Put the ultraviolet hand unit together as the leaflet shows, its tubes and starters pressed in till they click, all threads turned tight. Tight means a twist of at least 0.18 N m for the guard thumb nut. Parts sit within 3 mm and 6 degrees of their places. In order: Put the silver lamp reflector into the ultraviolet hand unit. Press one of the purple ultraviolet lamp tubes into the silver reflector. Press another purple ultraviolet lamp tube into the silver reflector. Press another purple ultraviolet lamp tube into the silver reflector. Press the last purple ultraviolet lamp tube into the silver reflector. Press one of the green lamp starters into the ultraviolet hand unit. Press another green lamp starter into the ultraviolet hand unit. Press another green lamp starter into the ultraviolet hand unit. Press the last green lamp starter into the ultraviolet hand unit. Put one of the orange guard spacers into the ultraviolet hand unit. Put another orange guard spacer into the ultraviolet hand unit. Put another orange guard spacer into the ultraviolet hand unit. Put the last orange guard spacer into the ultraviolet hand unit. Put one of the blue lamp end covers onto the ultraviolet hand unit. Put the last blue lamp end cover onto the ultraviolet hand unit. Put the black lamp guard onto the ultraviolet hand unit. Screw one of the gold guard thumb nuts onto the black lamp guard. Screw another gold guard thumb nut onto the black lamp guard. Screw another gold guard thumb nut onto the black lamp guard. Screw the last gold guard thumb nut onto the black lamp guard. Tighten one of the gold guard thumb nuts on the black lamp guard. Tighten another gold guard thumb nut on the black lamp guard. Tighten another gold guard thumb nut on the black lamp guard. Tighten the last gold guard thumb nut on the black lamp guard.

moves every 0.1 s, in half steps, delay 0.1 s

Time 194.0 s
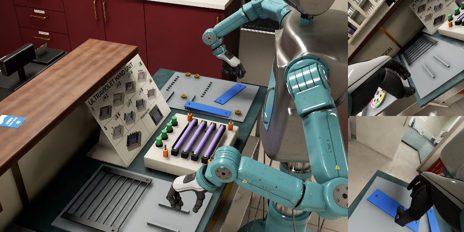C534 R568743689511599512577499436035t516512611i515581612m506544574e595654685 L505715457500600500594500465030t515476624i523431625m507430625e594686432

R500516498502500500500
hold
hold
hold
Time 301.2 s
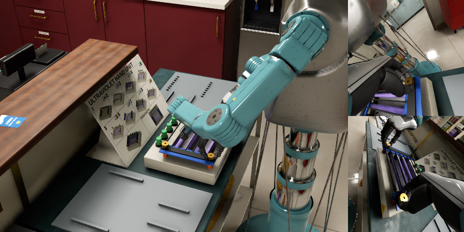C534 R554737596501600499402500478019t513530624i524564625m506565625e638685643 L529737539499600501400499500019t516469624i524436625m506436624e530664483

R500500500502502500500t500499500i500501500m500501500 L500500500498500500500t501500500i500499500m500499500
R500498500502438500500t500498500i500502500m500502500 L500498500500438500500t501501500i500498500m500499500
R500498500500396500500t500498500m500502500 L500498500500396500500m500499500
R501500502500378500500 L500498500500378500500
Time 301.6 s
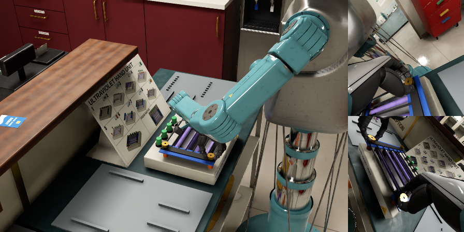C534 R554737596500600500401500486022t513528624i524565625m506566625e639686640 L529736539499600500400499507022t516471624i524434625m506434625e530664484

R501500504498376500500 L500500498502376500500i500501500
R499500504499378498500m500499500e383432577 L500500498502378500500
R497498503499384498500i500501500m500499500 L498498500502382500500
R498498501498388500500 L498498500504388501500
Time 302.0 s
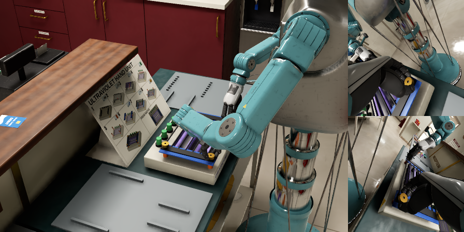C534 R554737597500600501447501415025t513527624i524566625m506567625e619673663 L529737539499600499430499429023t516472624i524434625m506433625e540663466

R498498500498392500500 L500498500504394501500
R499500498498396500500 L501498502504398501500e576510458
R499500498499400498500 L501498504504400501500m500502499
R500500500500398500500 L501498504502398500500e629560502
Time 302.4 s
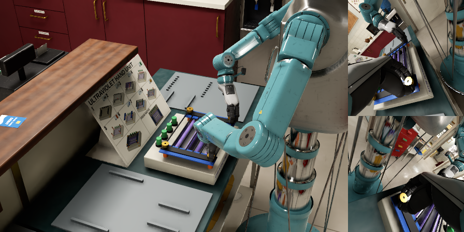C534 R554737597500600500521500402025t513527624i524567625m506566625e599667660 L529737539500600499499499400023t516471624i524434625m506433625e552661454

R500500500500390500500t501500500m500501500 L501500504502390500500
R498502500500402500500t502503500i500496500m500498500 L500502500502400500500t499501500i500502500m500502501
R498502500500446500500t502506499i499497499 L499502496500442502500t500491498i499503499m500502499
R500502500500502500500t501500500i500499500m500500501 L498502500498500501500t501480494i499508498m500508497
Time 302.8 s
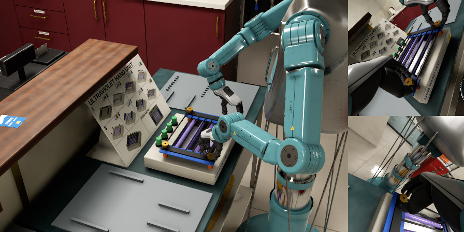C534 R554737597501600499581499442024t514527624i524566625m506566625e583664648 L529737539500600501566501425023t516472624i524435625m506434625e581675460

R500502500502562500500t501504499i499498499m500499499 L499502504500564502500t503471489i498513496m499512495
R500502500502600500500t502514496i499493498m500494497 L501500502500602500500t502475490m500510496
R500500502500608500500t503523493i498488497m500489496 L500500500500608500500t502475491e341422470
R501500502498604500500t504525491i498488496m500490496 L498500500499602498500t502477492i498510497m500508497
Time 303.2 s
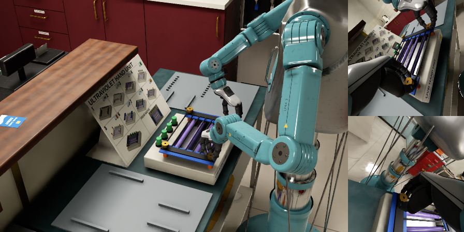C534 R554737597500600501560500420020t514529624i524564625m506564624e589666653 L529737539499600500540500408017t516469623i524437625m506437624e567668454

R504500501498602500500t504522492 L499500498498600500500t501480493i498509497m500507497
R502500500500602500500t504520494i498488497m499491497 L499500498500602500500t501482494i498508498m500506498e433494542
R502500499500606500500t504518494i499490497m499492497e595524516 L498500500500606498500t501485495i499507498m500505498
R502500499500612500500t504516496m500493498e609540491 L498500501500612498500t500488496
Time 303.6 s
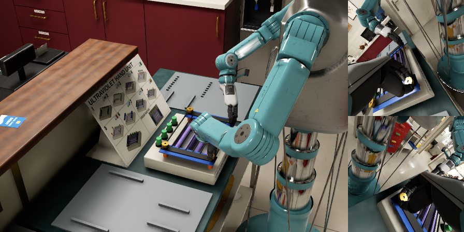C534 R554737597501600500490500400017t513531623i524564625m506563624e606669663 L529737539499600499470499405018t516468623i524435625m506436624e546660458

R502500499500616500500t504512497i499493498m500496499 L500500502500618498500t500489497m500505499
R503500497500620502500t504510498i499495499m500497499 L500500502500622500500
R501500496501624502500t504508498i499496499m500497499 L500500502498622500500i498507498
R501500496501626502500t504507498m500498499 L500500502498622500500
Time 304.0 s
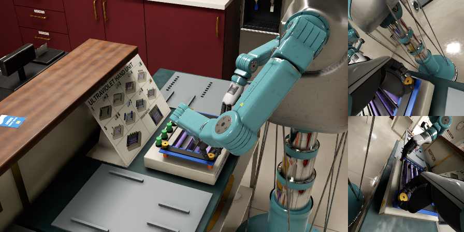C534 R554737597501600500421501438018t513530624i524564625m506563624e628679656 L529737539499600501409500458018t516469624i524436625m506436624e535664474

R500500498501608502500t504506498i499497499m500499499 L500500500498606500500t500489497m501504499
R502500499500562500500t504506499m500499500 L500500500500562500500i499506499
R502500499500522500500t503507498i499496499m500498499 Lt500491498i499505499m500503499
Rt503511497i499493498m500496498 Lt499494498i499504499m500501499
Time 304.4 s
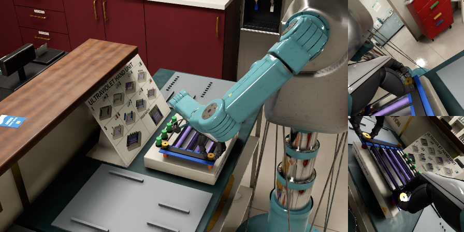C534 R554737597501600499400501504019t514530624i524565625m506564624e642688632 L529737539500600501403500526019t516469624i524436625m506436625e529665488

R500500498t503509498i499494499m500496499
Rt502505499i500496499m500498500 Lt499495499i500503499
Rt501502500i500498500m500499500 Lt500498500i500501500m500501500
R500500498500494500500t500499500i500501500m500501500 L500500500500494500500t501500500i500499500m500500501
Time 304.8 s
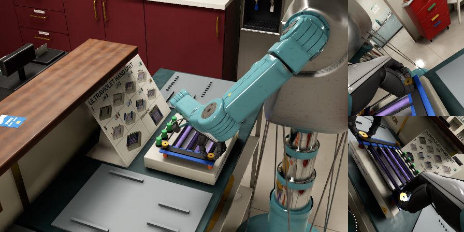C534 R554737597501600499400501506019t514530624i524565625m506564625e642688631 L529737539500600500404500527020t515470624i524435625m506435624e529664488

R499498498500458500500 L500498500500458500500t500501500m500499500
R499498498500412500500t500499500i500502500m500502500 L500498498500412500500t500502500i500498500m500498500
R500496500500384500500 L500498498500384500500
R501498504498378500500 L500498498500376500500i500499500
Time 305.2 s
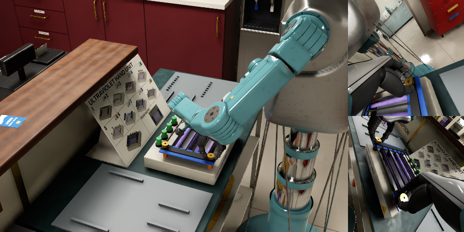C534 R554737596501600500403501475023t514528624i524566626m506566625e638685642 L529736539500600500400500497023t515472624i524434625m506434625e531665482

R499498506498378500500 L500498500502378500500e549482407
R497498505498382500500t500500499e387438560 L500500500502380500500
R497498503498386500500 L500500498502384500500t500501500
R498498501496388499500m500499499 L502500499502388500500
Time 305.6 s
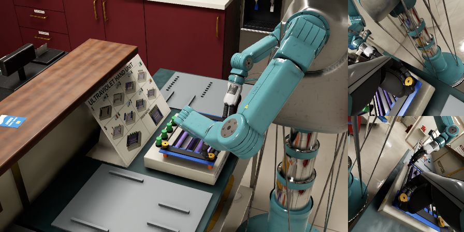C534 R554737597500600501456501410024t514528624i524567626m506567625e616672663 L528736539499600499438499421024t515472624i524433625m506433625e541662464

R496498499496392499500 L502498500504394501500e573504452
R496498499498396500500 L501498502504398501500
R499500498500398500500 L503500503502400500500e615550490
R500502500500394500500 L503500507502394500500t500501500
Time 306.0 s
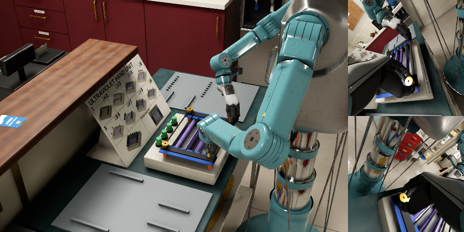C534 R554737597500600500531500405024t514528623i524567626m506566624e597667659 L529736539500600499510499401025t515473624i524433625m506433625e555662454

R500502500500392500500t501497501i500497500m500500501 L500502502501390502500t500498500i500502500m501501500
R498500500500426500500t501502500i499497499 L499502496500424502500i500501500
R498500500500476500500t502518495i498490497m500493498 L499502494498474501500t501486497i499506499m500505499
R500502500502540500500t504532488i498483494m499486494 L500500502500540502500t502475492i498512497m499511496
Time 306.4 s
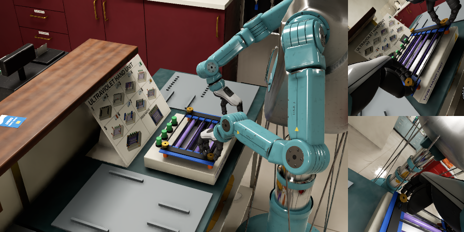C534 R554737597500600499584499446024t515526624i524565626m506566625e582664647 L529737539500600501571500429024t515473624i524434625m507434625e583675461

R500502500502590500500t504531487i498483494m499486493 L501502506500590500500t502475491i498512496m499511496e359436446
R502502500500608498500t504527489i498484495m500487495 L500500502500608500500t503477492
R502500500498606500500t503526490i497486495m500489496 L498500500500604500500t503479493i499509497m500507498e358430491
R502500500500600500500t503523492i497487496m500490497 L499500498500600500500t503481494i499508498m500505498
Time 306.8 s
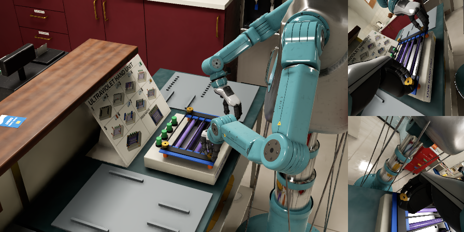C534 R554737597501600500549500413016t515532623i525563625m505563624e592667655 L529737539499600500529500404018t515470624i523437625m506438624e562665453

R502502500500600500500t503518494i497490497m500492497 L499500498500602498500t501484495i499508498e424484535
R500502500500602500500t503515496i498492498m500494498 L498500500499604498500t500486496i499507498m500504499
R500502500500606500500t503512497i499493498m501496498 L500500502500608498500t500488496i499507498
R500502498500610500500t502509498i499494498m501497499 L500500500500612500500t500490497m500504499
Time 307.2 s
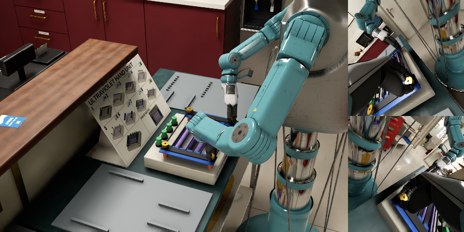C534 R554737597501600500479500402017t515531623i524564625m506564624e609670663 L529737539499600500459499409018t516469624i523435625m506436624e544660459

R500502498500612500500t502507498i499495498m500498499e605556447 L500500500500614500500t500491497
R500502498502616500500 L502500500498616500500t500491498i500506499m500503499
R500502498502620500500 L500500500498618500500
R500500498502622500500t502509498i499495499m500497499 L500500500498618501500t500491498
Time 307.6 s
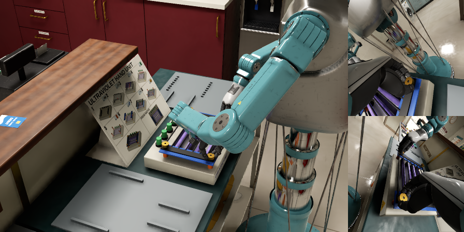C534 R554737597501600499415501447019t514530624i524563625m506564624e630680654 L529737539499600501406500467019t515470624i523435625m506436625e534664476

R502500500502588500500t501504499i499498500m500499500 L500500500498586501500t500496499i499502499m500501499
Rt500499500i500501500m500501500 Lt501500500i499500500m500499500
R500500500502472500500m500501500 L500500498500472500500t500501500i500499500
R500498500502418500500t500498500i500501499 L500498498500416500500t500501500i500498500m500498500
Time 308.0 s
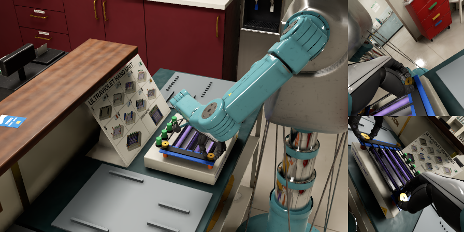C534 R554737597500600499400500504020t514530624i524564625m506565625e642688633 L529737539499600500403499526021t515471624i523435625m506436625e529664488

R500498500500388500500m500501500 L500498498500386500500
R500500502500380498500i500501500 L500498500502380499500
R499500504499382498500 L498498500502380499500e546484408
R499500504498386500500m500499500 L498498500502382500500
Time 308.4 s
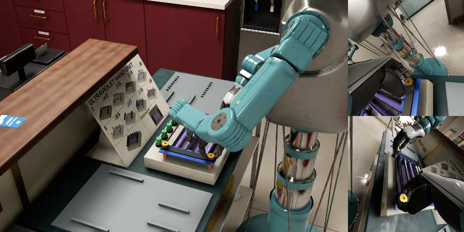C534 R554736596500600501421501439023t514527624i524565624m506566625e628679656 L529736539499600499409499459024t515472624i523433625m506434625e535664474

R499500504498388500500 L500498500502386500500t501500499
R498500501498388500500 L500498498502388500500
R498500500499390498500 L500498500504390501500e569498444
R498500500499394498500 L501500502504394501500i500501500
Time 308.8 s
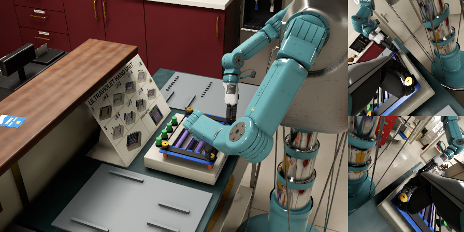C534 R554737597500600501489501401023t514527624i524566625m506566625e606668664 L529737539500600498468498405024t515472624i524433625m506433625e545660458

R500500500498400500500t501499501i499501501m501501501 L503500503504398501500t499502501m501499501e607542482
R498500500498426500500 L500498502504424501500t499501501i500501500
Rt502513497i499494499m500494498 Lt500492499i500505499m500504499
R500502500502518500500t503528491i498486496m499486495 L498500501500518502500t502478494i499511497m499511496
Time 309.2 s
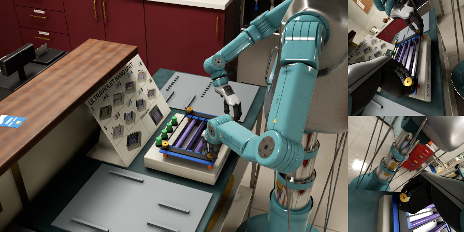C534 R554737597501600499553499415025t515527624i524567626m506567625e590665655 L529737539500600500534500406026t515473624i523433625m506432626e564666454

R500502500502564500500t500503500i500498500m500499500 L500500502500564502500t504469487i498516494m499516493
R502500500500590500500t502512496i499494498m500496498 L498500500500588500500t502479492i498511496m500509496e401456511
R502500500500600500500t503522492i499489496m500491496 L498498500500598500500t501486495i499506498m500505498
R502502500500604500500t503519494i499491497m500492497 L498498500500602500500t500485495i499508498m500506498
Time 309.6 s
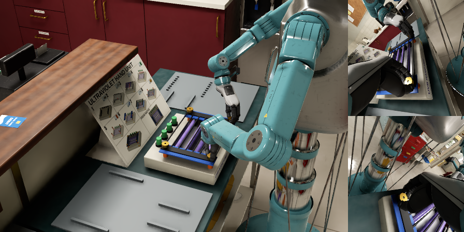C534 R554737597501600500522500402019t515530624i523565625m506564625e598666661 L529737539499600500501500400017t517468623i524436625m506437624e552661454

R502500499500606500500t503516495e603536508 L498498501500608498500
R502500499500610500500t503515496m500493498 L500498502500612498500t499487496
R502500499500614502500t503514496i499493498m500494498e616560453 L500498502500614500500t499488496i498508498m500506498
R501500496500616502500t503513496 L500498502498616500500t499488496
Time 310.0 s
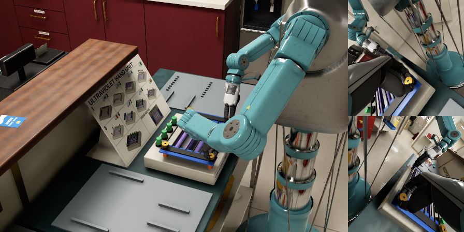C534 R554737597502600500449501414018t514531624i524564625m506564625e617673663 L528737539499600500432500427018t516468623i524435625m506436624e540662465

R501500496500620500500t503512497i499494499m500495499 L500498502498620500500t499489496i499506498m501505498
R500500498502624500500 L501498502498622500500t499489497
R500500498501604502500t502507498i499497499m500497499 L500498500498600500500t499494498i499504499m500503499
R502498500501556502500t500501500i500500499m500500499 L500498500498554500500t500499500i499500500m499500500
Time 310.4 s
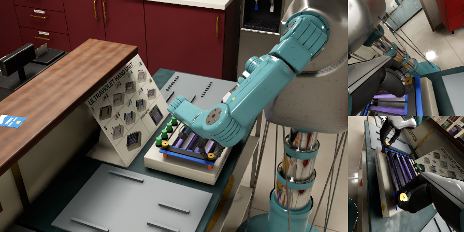C534 R554737597502600499402501480019t514530624i524564625m507563625e638686642 L529737539499600500400499503019t516469623i524436625m506436624e530664484

R500498500502498500500t500499500i500501500m500501500 L500498500500496500500t501500500i500499500m499499500
R498498500502444500500t500498500i500501500m500501500 L500496500500442500500t500501500i500498500m500498500
R500498498500408500500t500498500i500502500m500502500 L500496498500408500500
R502500500498394500500 L500500498500394500500
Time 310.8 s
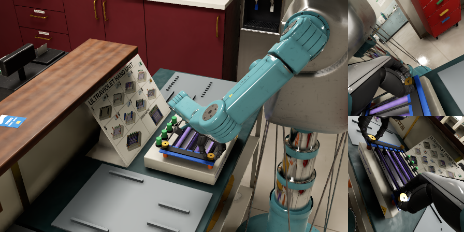C534 R554737596501600500401501487022t514528624i524565625m507565625e639686639 L528737539499600500400499508022t516471624i524434625m505434625e530664485

R501502504498412500500t501501500i500501500m500499500 L500502498502412500500t500501501i500504501m501503501
R499502504498454500500t502511498i499495500m500495499 L500502500502454500500t501490498i499504499m501504499
R500500500498506500500t503522493i498489497m499489496 L500502500500506500500t502476492i498511497m500511496
R500500498500558500500t504527490i498487496m499487495 L500502500500558500500t503469487i498514494m499515493
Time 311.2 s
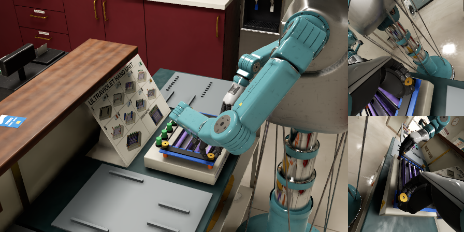C534 R554737597501600500424501435022t514529624i524566625m507565625e627678658 L529737539499600500412499453021t515471624i524435626m506434626e536664472

R499500498500592500500t503524491i499489496m499488495 L500500502500592500500t502474490i499512496m499513495
R499498498500606500500t504525491i499488497 L501500502500606500500t501476491i499512496m500513495
R500498500502590500500t502514496i499494499m500494498 L500498502498588500500t500486496i499507499m500507498
R500498500502550500500t501501500i499500500m500499500 L500498500498548500500t500498499i499500500m500501500
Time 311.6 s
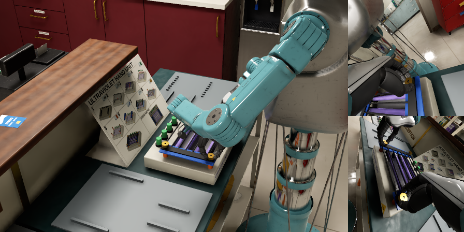C534 R554737597501600499401501483017t513531624i524564625m506563624e639686640 L528737539499600501400499505017t517468624i524437625m506436625e530665484

R500498500501496502500t501499500i499501500m500501500 L500498500500496500500t499501500i499499500m500499500
R498498500500444502500t501499500i500502500m500501500 L500498498500444500500t499501500i500498500m500498500
R498498500500410500500t500499499m500501499 L500498498500410500500t499501500e523494436
R500500500500394500500 L500500500500394500500i500499500
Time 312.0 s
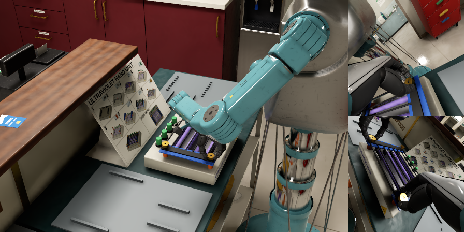C534 R554737596500600500401500487022t514529624i523566625m506565625e640687639 L528736539499600500400499508022t517470624i523435625m506433625e530665485

R500502502498410500500t501501500m501500500 L500502500502410499500t499493499i500503500m501504499
R499500506498454500500t502511498i500495499m500496499 L500502498502454499500t500482495i499509498m500508497
R500500502498508500500t503524493i499489497m500490497 L502502500500508500500t502475491i498513496m500512495
R500500498498558500500t504535485i498483494m499484493 L501502502500560500500t502482494i499509497m500509496
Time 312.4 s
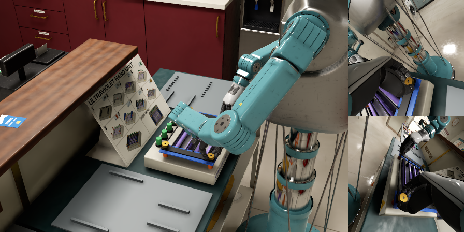C534 R554737597500600500424500435022t515529624i524566625m506565624e627678657 L528737539500600500412500452019t516469624i524435625m506434625e536664472

R499500498500592500500t503532487i498485495m499485494 L501500502500592500500m500509497
R499500498500606500500t504529489i498488496e567550372 L502500500500606500500t500481494
R500498500502590500500t504526490i498490497m499487495 L502500500500590500500t499480493i499509497
R500498502502550500500t505522492i498493498m500490497 L500500500498550500500
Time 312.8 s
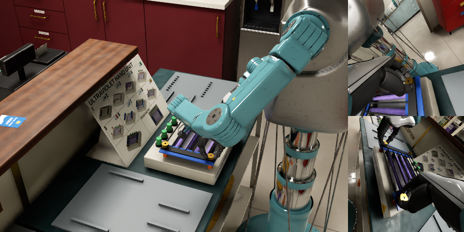C534 R554737596501600499401501483017t513531624i524562624m506564624e639686640 L528737539499600501400499505018t518469624i524436625m506436624e530665484

R500500502502518500500t505517494i498494498m500492497 L500500500498518500500t498482494i499508498m500507498
Rt504512497i499496499m500494498 L500500498m500506498
Rt504511497i499496499 Lt498484495
R500500502t503509497i499497499m500495498 Lt498487496i499506498m500505498
